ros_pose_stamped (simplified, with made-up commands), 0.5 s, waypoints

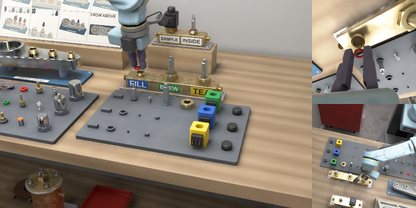R 660 -306 75, 17 -4 -98, -24 -97 0, 17. Camera -237 -680 496, 82 31 -49, 34 -94 -3
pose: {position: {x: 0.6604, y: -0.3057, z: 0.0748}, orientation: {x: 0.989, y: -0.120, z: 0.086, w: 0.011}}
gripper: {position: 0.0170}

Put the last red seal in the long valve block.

pose: {position: {x: 0.6713, y: -0.3073, z: 0.0641}, orientation: {x: 0.989, y: -0.120, z: 0.086, w: 0.011}}
gripper: {position: 0.0149}
